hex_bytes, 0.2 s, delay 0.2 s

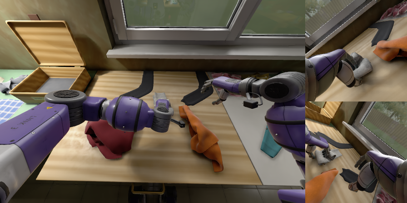R 263 361 305, -8 98 15, -46 -18 87, 55, tips 15 12 124, 21 82 126, 4 82 125, -12 82 122. L 60 492 299, 2 98 18, -12 18 -98, 36, tips 15 -21 124, 21 -72 126, 4 -72 125, -12 -73 122. Base. Head 0 53. Camera 1293, 0 79 61, 100 0 0

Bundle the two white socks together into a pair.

8008008008008008006BB800800800800800800800800800800800800800800800800800800C9A8017E08007FD83080380182380180083A801800800800800800
